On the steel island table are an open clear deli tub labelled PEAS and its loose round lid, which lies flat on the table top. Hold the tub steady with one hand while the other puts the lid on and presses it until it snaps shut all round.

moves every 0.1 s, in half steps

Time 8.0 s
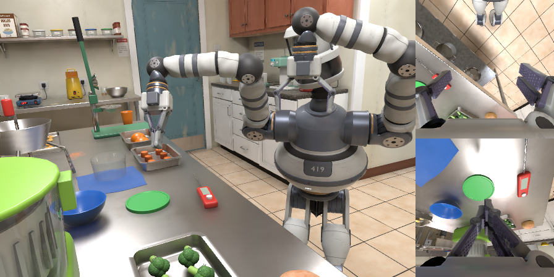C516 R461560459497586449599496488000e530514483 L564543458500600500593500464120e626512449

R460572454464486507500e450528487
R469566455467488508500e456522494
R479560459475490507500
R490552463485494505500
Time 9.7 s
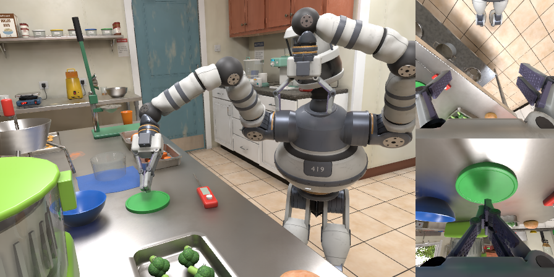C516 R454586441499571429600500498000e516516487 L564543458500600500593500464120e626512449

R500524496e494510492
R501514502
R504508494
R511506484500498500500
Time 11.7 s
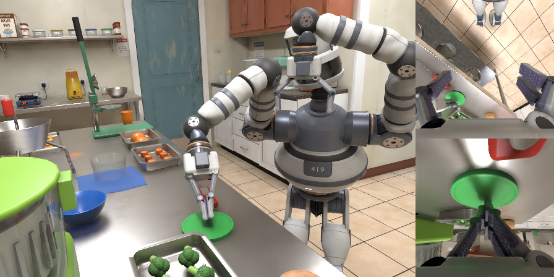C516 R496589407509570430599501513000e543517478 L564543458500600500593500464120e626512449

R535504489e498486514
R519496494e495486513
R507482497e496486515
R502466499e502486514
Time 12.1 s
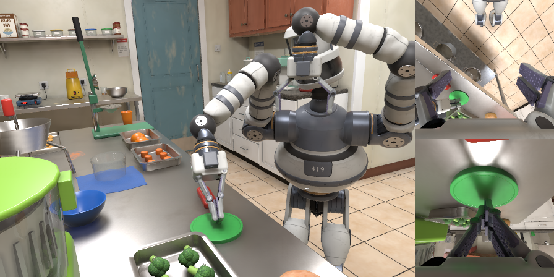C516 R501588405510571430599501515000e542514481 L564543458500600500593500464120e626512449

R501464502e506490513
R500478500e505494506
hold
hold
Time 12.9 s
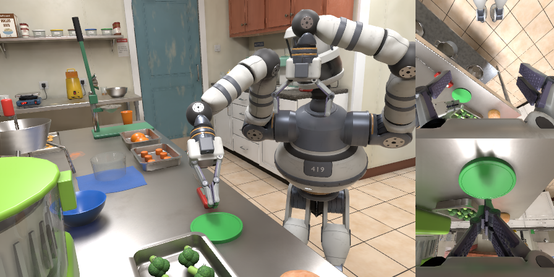C516 R498579409511570430599500515001e543511485 L561545454496600496591502459120e626513448

R444448575501536467540e509496505 L463524457483522516500
R442452581498550452540e500496504 L464524455483522516500
R440460586496556443540e487496506 L464526453483522516500
R436468588496560438540e474494510 L460526454484524518500
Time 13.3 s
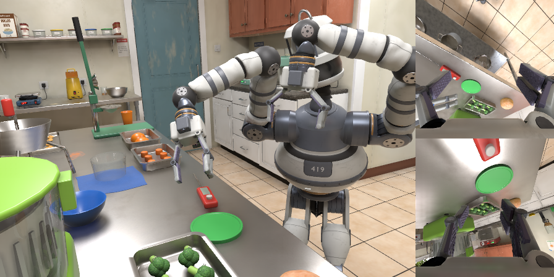C516 R487569425509566426594471485076e543510486 L554550446484598487583506445120e626516444

R437472589497560435540e464492514 L461526456482524519500
R438476591497558434527e459500505 L461524456482524519500
R437482594495556434500e453514488 L462524458482522519500
R436488592494556433500e444526477 L461526456483522516500
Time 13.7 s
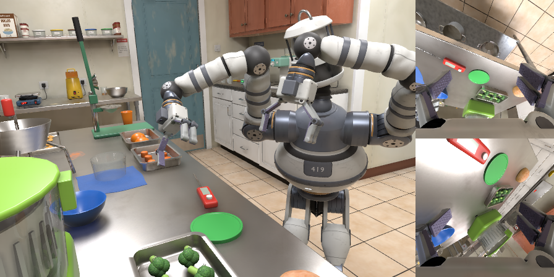C516 R474564444506560420559434454120e535510487 L546555437470593480572508431120e628520439

R437488594495556430500e434522490 L463526455483522516500
R439490593493552431500e427506517 L462528458484522518500
R438492596493550431500e423494543 L462528460482522519500
R436494597492550429500e422492557 L461528461482524519500
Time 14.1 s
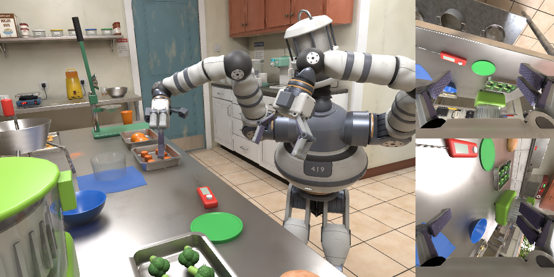C516 R462561463503554416502416446120e521511490 L538561428456586475559507420120e629525434

R438500596492550429500e425498562 L460530459484524518500
R437500594491548430500e426504566 L461530461484522518500
R435500595490546428500e425510568 L461530463484522518500
R434504593490544428500e427518572 L460530465483522516500
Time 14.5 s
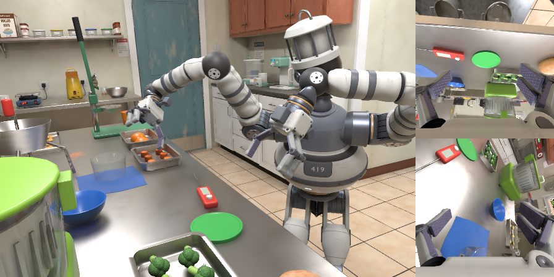C516 R450561480500548412451424458120e505512504 L531566421444578474546504412120e630532429

R432508592489544426500e430526573 L458532464483522516500
R430514588488542424500e429540571 L459536466482522519500
R428516585487542427500e430548569 L460534470482522519500
R426524579485540428500e434560567 L461538471484522518500
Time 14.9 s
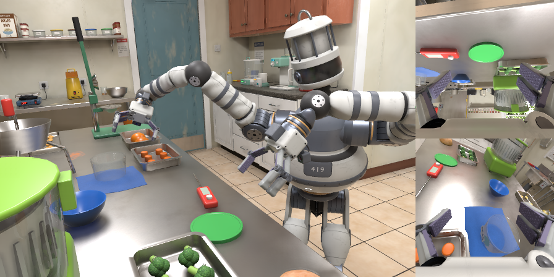C516 R435563501497541409407466487120e491519518 L522574414430567476529497405120e629541425

R424530571485536432500e439566569 L460538474486522517500
R430540553490524452500e449568562 L462540480490516511500
R439542536495514478500e459564547 L465536485494508507500
R451544522e467562528 L468536488497502503500
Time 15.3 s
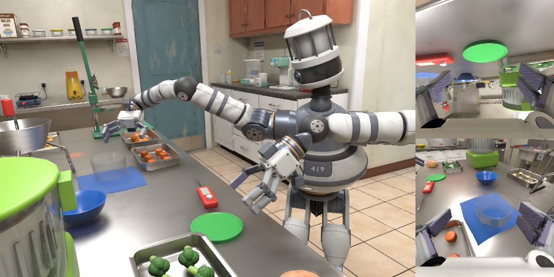C516 R421570512495536407400500505120e479533531 L514582410422559480519492402120e626549423

R461538511500504500500e475552518 L474532490
R476522504 L485516496
hold
hold
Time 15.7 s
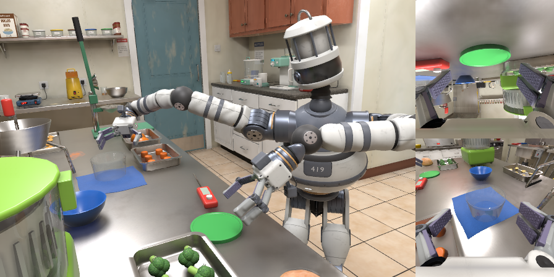C516 R416575514494536407400501506120e476540534 L510586409422559480519491402120e623552423

hold
hold
hold
R493512485500498500500 L490516498
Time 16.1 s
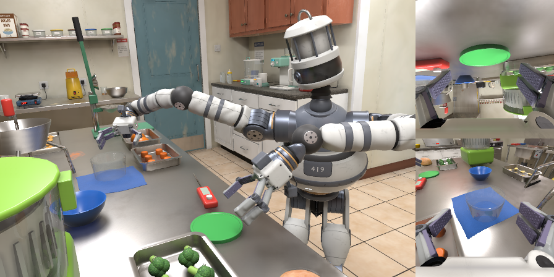C516 R416575514494536407400500507120e476540534 L510586408422559480519491402120e623552423

R489524470500494500500 L482532495
R487532462500492500500 L477540493
R491534460500492500500 L480534494
R496534462500494500500 L483524497
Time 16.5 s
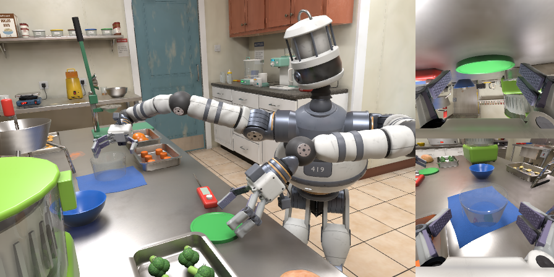C516 R413582506499536407400500501120e474545533 L506593407422559480519491402120e619556424

R497532464500494500500 L485516496
R498530466500494500500 L482508495
R498526470500494500500 L480502494
R500522476501494502500 L480500496
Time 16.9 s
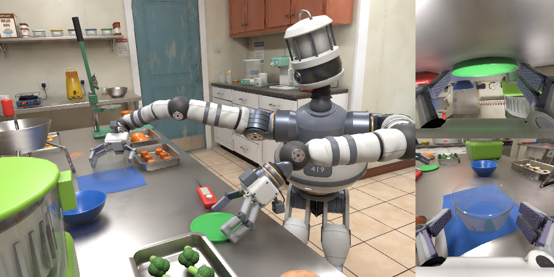C516 R413588499503535406400500497120e473549532 L502595406422559480519491402120e615558425

R500518480 L483500497
R500512485500498500500 L485500496
R500508489500498500500 L487500495
hold
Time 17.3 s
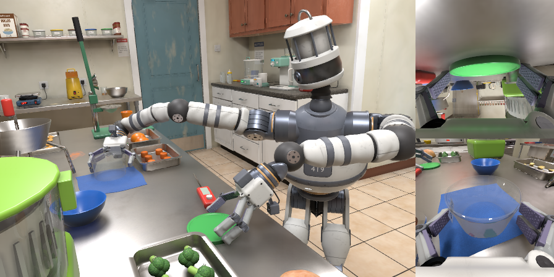C516 R413590496505535407400500495120e472551531 L499595405422559480519491402120e612559427

hold
R500500500
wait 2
R500500500500500500482 L500500500500498500490
L500500500500498500490
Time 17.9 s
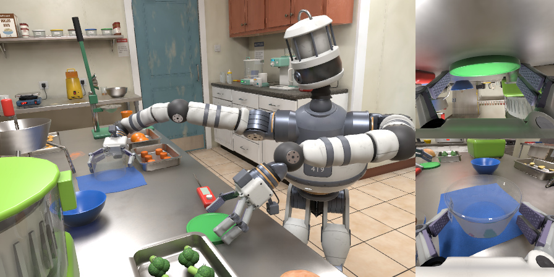C516 R413590496505535407400500495120e472551531 L499595405422559479519491402120e611559427

L500500500500500500490
L500500500
hold
hold
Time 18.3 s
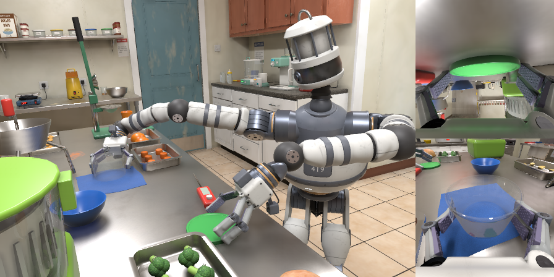C516 R413590496505535407400500495105e472551531 L499595405422559479519491402119e611559427

hold
hold
R500500500500500500495
hold
hold
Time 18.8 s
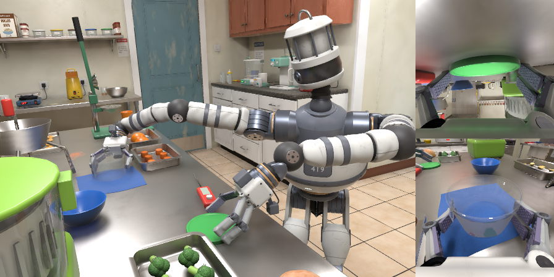C516 R413590496505535407400500495105e472551531 L499595405422559479519491402119e611559427

hold
hold
hold
R504486489 L500484500e500498500
R508472479 L503464501e504490500
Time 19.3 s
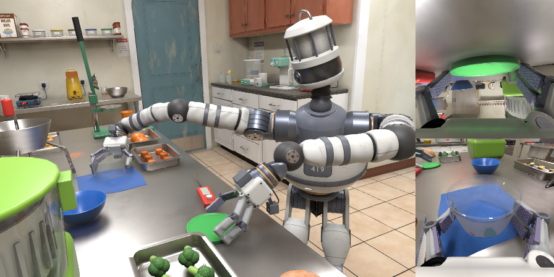C516 R413590496505535407400500495104e473550530 L499594405422559479519491402119e611559427

R518468457502498499500 L504444500501500502500
R526474440e515460445 L505434502500500504500
R532486424500496500500e519464435 L505422506498500505500
R536494418500496500500 L506416513497500508500
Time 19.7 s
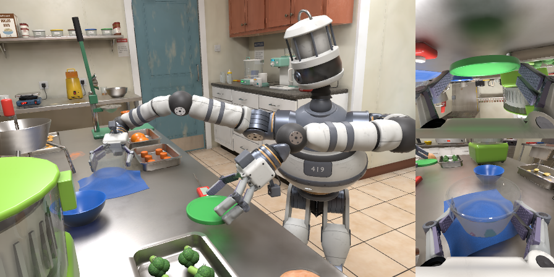C516 R418584484506536407400500494104e476542520 L500581406420557479520492402119e613553427

R545498419500496500500 L508412518498500510500
R551500423500496500500 L508424523498502510500
R554500430500496500500 L509438529499502507500e513476501
R555500436502494499500 L507454534498500505500
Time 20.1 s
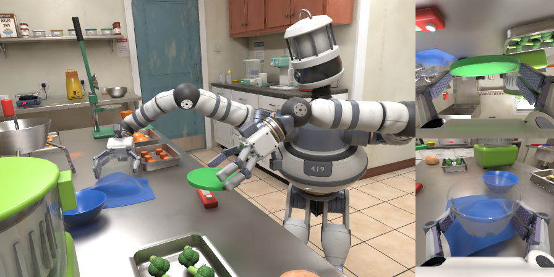C516 R426584470507535407400500492104e482535508 L502566410417552479520491402119e616545428

R549500448 L507470534498500505500
R540496458500496500500e527482466 L504478533
R524500476 L503490521
L501498508
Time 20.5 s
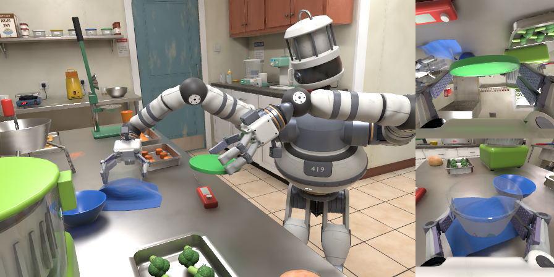C516 R436584460509536407401500490104e488531501 L503560417416549478520490403119e618542428

hold
L500500500501500502500
hold
hold
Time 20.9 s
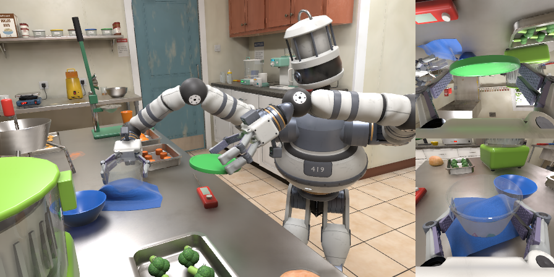C516 R436584459510536407401500489104e488531501 L503560417416549478520491402119e619542428

hold
R514502483500498500500
R532504464
R549506448500496500500
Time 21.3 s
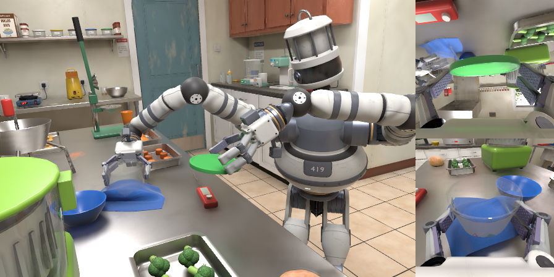C516 R439585456510535407401500489104e490530499 L503560417416549478520491402119e619542428

R556506440500494500500e535488460
R559508436e540490456
R561508436502494499500e542490457
R563504435500494500500e545488463
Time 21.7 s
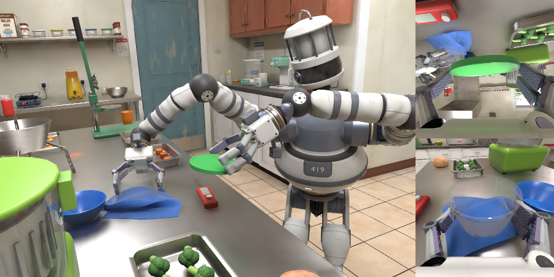C516 R450586443513536407401500486104e498527490 L503560417416549478520491402119e619542428

R563502435500494500500e544490465
R564502437500494500500e543492468
R564498437500494500500e548490470 L498500501
R568498441500494500500e549490472 L490508498
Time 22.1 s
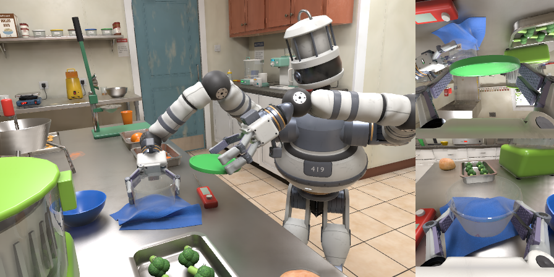C516 R464587430517535408402500482104e507525483 L503560417416549478520491402119e619542428

R569500447500494500500e550490475 L480516496
R568498456e548488481 L471522493
R565502464500496500500e545490484 L465530491
R556500473500496500500e538492487 L467528491498500501500
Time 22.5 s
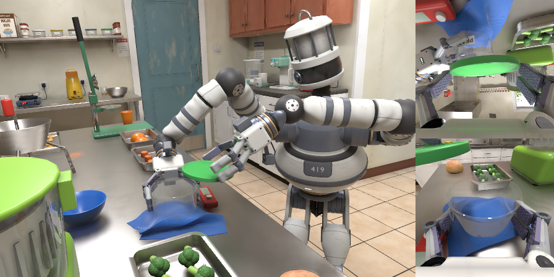C516 R477587420519535408402499479104e518523479 L498564416416549479520491402119e613545429

R546504480 L470532492
R535506485 L475528494
R526510489 L480526496
R519514494500498500500 L485520496
